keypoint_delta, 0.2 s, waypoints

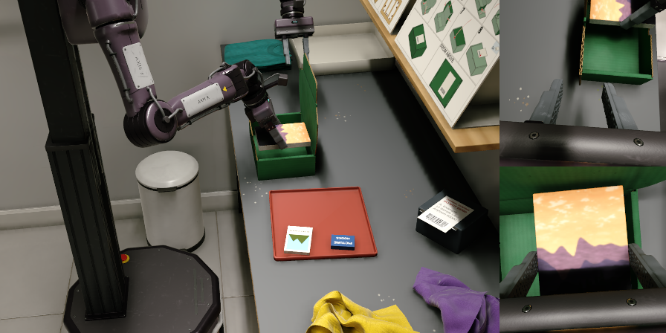R 43 972 1538, 45 89 5, 11 0 -99, 100. L 105 868 1770, 7 78 -63, -99 0 -10, 44. Base. Camera 1870, -2 57 82, 100 4 0

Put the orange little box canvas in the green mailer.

R499500508501500497500500506 L500501500500498500500499500 B500500500
